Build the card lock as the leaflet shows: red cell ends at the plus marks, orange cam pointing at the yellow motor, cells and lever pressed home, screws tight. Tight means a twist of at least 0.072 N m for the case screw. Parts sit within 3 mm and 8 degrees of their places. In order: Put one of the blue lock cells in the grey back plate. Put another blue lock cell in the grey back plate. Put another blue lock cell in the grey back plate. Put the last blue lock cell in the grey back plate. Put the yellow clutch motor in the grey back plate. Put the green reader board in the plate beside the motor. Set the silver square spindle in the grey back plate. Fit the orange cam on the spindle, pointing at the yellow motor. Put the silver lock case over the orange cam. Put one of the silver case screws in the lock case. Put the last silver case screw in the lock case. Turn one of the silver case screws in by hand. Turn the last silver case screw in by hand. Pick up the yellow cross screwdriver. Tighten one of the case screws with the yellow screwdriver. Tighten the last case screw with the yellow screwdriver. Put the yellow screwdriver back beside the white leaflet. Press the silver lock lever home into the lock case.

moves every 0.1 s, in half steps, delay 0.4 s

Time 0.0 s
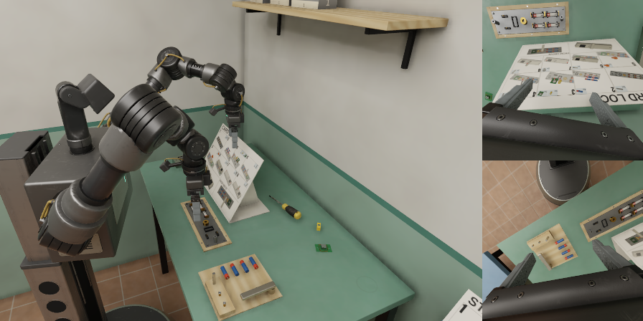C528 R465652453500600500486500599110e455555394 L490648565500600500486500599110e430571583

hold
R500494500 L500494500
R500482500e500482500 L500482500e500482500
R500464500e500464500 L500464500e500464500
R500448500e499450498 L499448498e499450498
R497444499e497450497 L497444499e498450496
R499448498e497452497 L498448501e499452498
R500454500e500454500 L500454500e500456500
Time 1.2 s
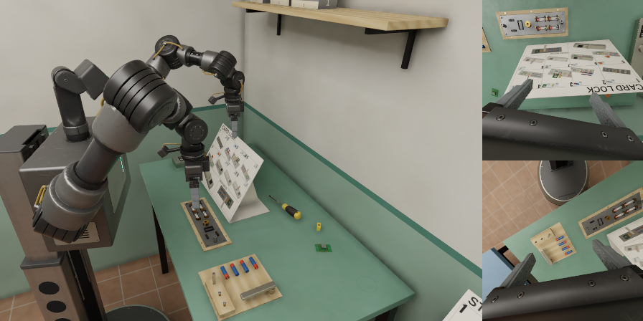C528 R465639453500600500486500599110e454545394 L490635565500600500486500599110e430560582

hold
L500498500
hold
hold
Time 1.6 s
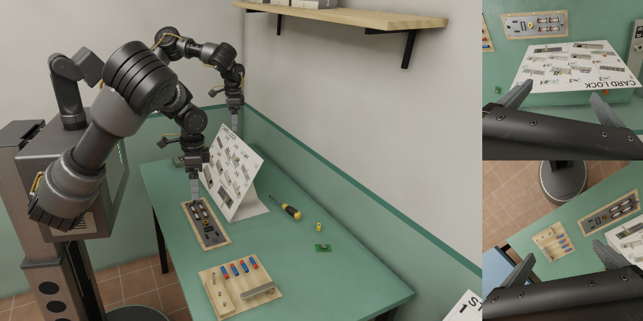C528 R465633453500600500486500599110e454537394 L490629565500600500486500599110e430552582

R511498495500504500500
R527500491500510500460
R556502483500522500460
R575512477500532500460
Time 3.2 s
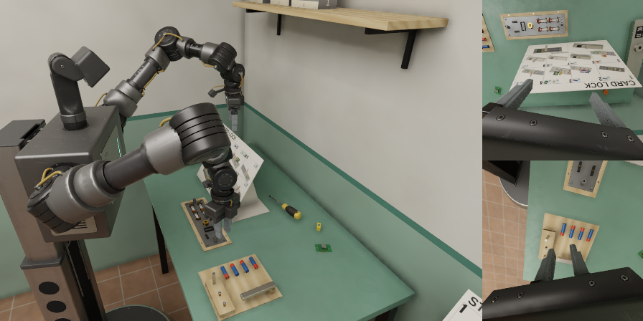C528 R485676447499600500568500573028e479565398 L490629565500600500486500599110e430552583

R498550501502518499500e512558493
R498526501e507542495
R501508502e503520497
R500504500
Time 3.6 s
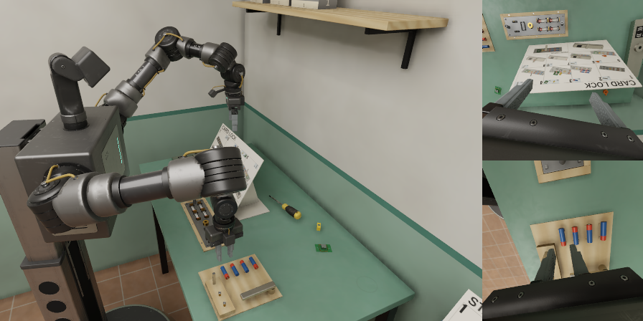C528 R486699447500600500589500545028e488588400 L490629565500600500486500599110e430552583

R500500500500500500500
R498500501
hold
hold
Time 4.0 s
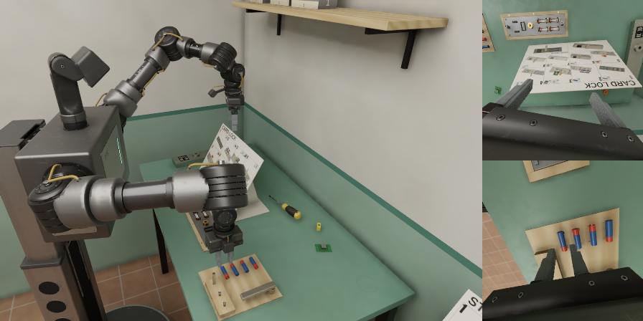C528 R486704447500600500591500540028e490597399 L490629565500600500486500599110e430552583

hold
R500508500
R498520501
R498538501
R500550500500498500500
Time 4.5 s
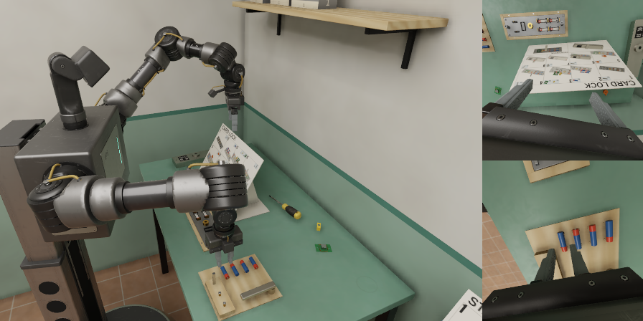C528 R486704447500600500592500540028e490597399 L490629565500600500486500599110e430552583

R500546500
R500534500e502540499
R500518500e501528493
R499508498e501520491
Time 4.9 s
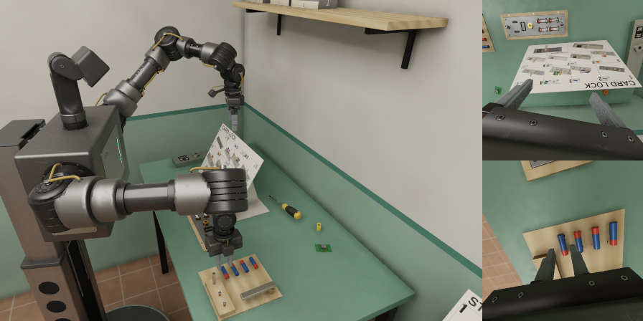C528 R486709447500600500592500540028e490600400 L490629565500600500486500599110e430552583

Re500514494
hold
hold
hold
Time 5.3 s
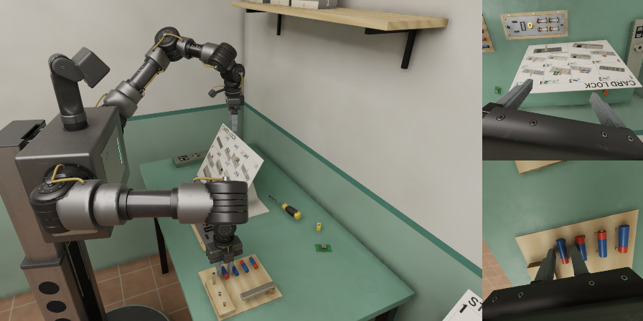C528 R486715447500600500591500541028e491607400 L490629565500600500486500599110e430552583

R500500500500500500472
hold
hold
hold
hold
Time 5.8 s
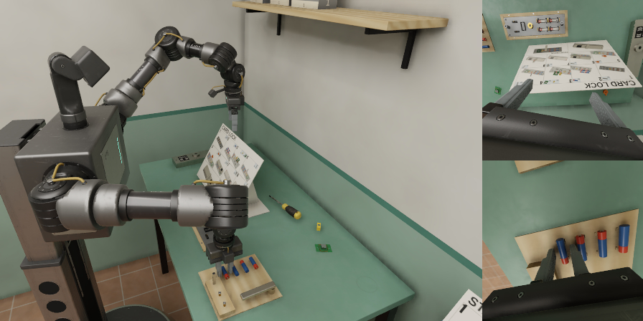C528 R486715447500600500591500541028e491609399 L490629565500600500486500599110e430552583

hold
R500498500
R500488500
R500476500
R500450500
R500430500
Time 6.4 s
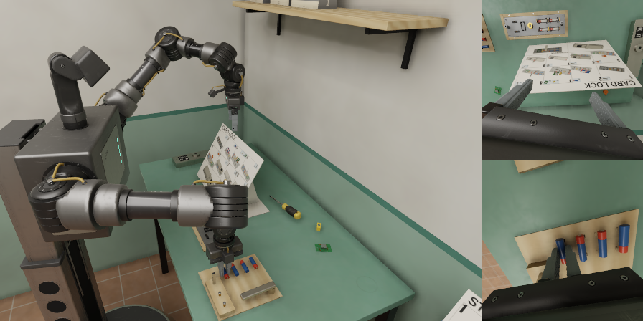C528 R486715447500600500591500541013e491609399 L490629565500600500486500599110e430552583

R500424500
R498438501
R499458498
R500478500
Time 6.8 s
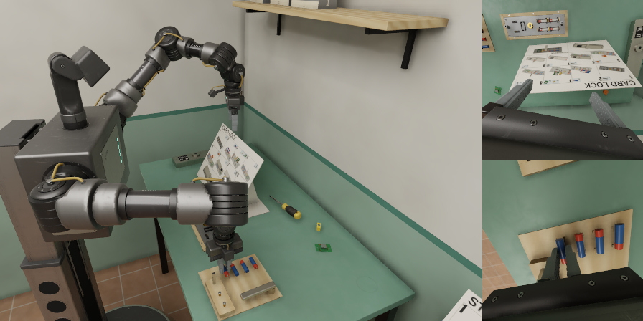C528 R486711447500600500591500541013e490606398 L490629565500600500486500599110e430552583

R500492500
hold
hold
B500500501
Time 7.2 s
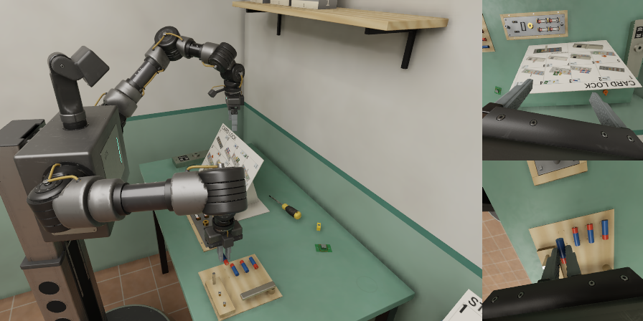C528 R486698447500600500591500541013e489596396 L490629565500600500486500599110e430552583

B499500508
B497500520
B495500535
R497498503 L495500504 B494500548
R498498505 L494500507 B493500559
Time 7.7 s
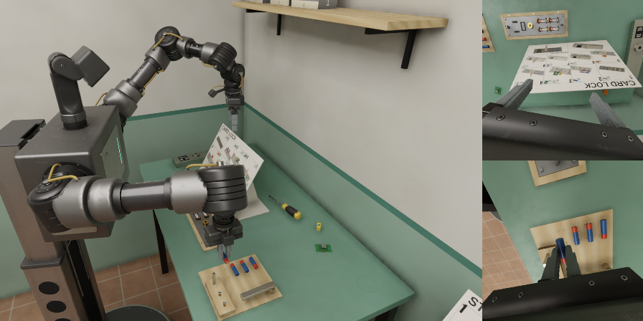C528 R486697447500600500591500541013e489595396 L490629565500600500486500599110e430552583

B491499566
B490499572
L497498499 B490499574
R497498499 B491499572
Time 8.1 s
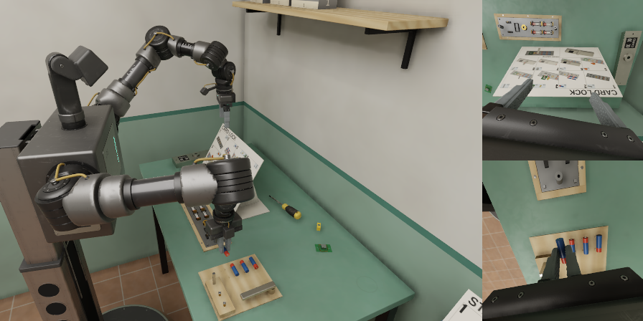C528 R485697458500600500587500550013e493595407 L478629576500600500476500597110e417552588

B491499566
B492500557
B494500549
L502498495 B496500536
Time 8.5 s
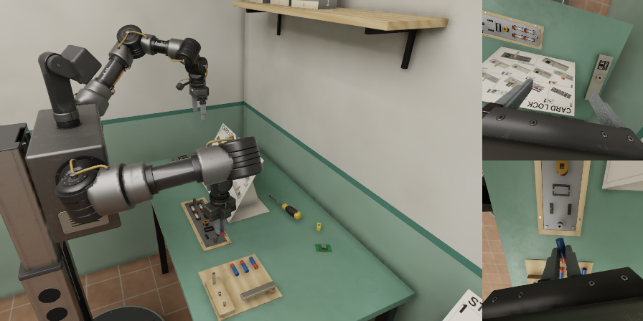C528 R480697482500600500574500567013e498595434 L448629596500600500457500590110e385552594

B497500521
R503500497 L506500498
L506500498
L506500498
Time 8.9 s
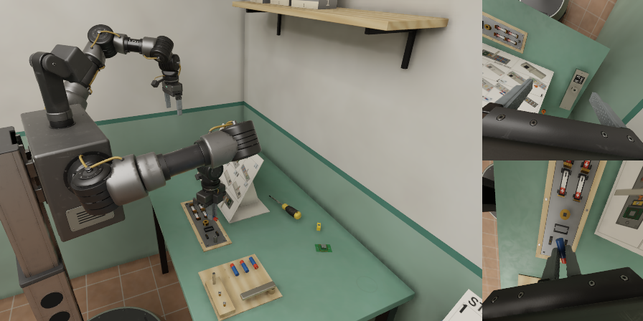C528 R471697501500600500561500579013e498595457 L419629607500600500441500581110e358552594

hold
hold
R498500501
hold
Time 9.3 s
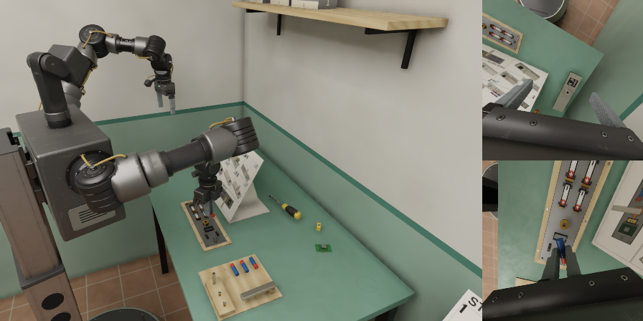C528 R469697504500600500558500581013e498595461 L413629609500600500438500579110e353552593

hold
hold
hold
hold
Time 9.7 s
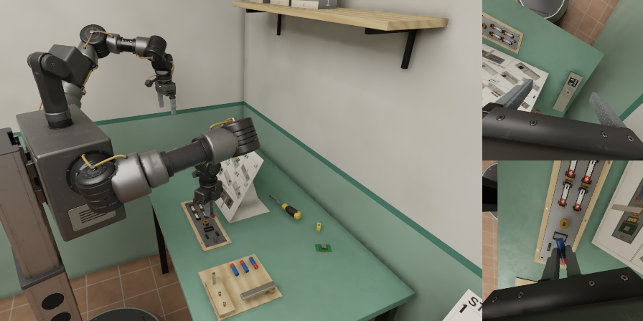C528 R469697504500600500558500581013e498595461 L414629609500600500438500579110e353552593

R491500510500504500500
R483500527500510500500
R463500557500520500500
R444500584500532500500
